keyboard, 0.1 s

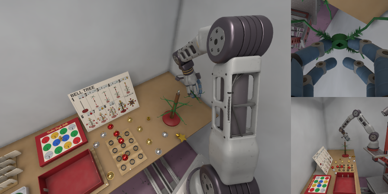R 305 639 543, 46 84 -29, 45 7 89, 23, tips 18 -19 146, 18 20 147, -18 13 145, -18 -13 145. Base. Camera 939, 0 78 63, 100 0 0

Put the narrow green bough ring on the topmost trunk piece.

> a20 r18 i1 q2 x15 ring 0 1 -1
